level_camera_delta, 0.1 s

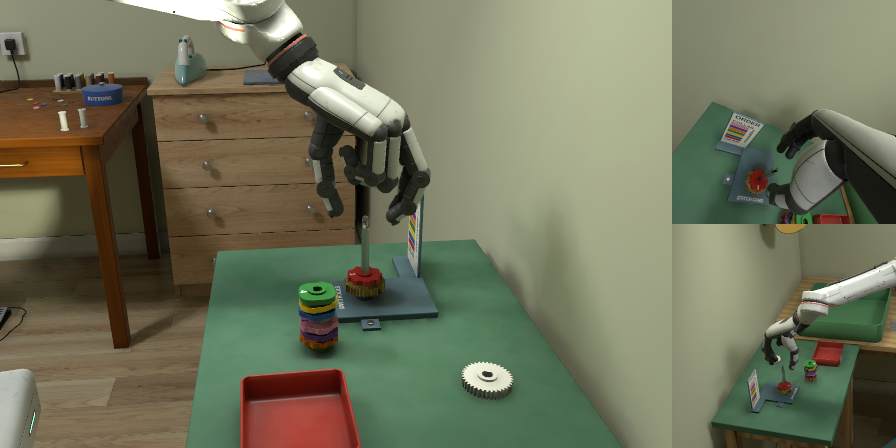R 36 307 797, 2 100 -1, 98 -2 -21, 57, tips 21 27 177, 34 105 178, 9 106 178, -14 57 94, -30 55 85. Base. Camera 454, 0 39 92, 100 1 0

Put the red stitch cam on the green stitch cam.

R501533500501500500501t500500500i500500500m500500500r500500500l500500500 B500500500
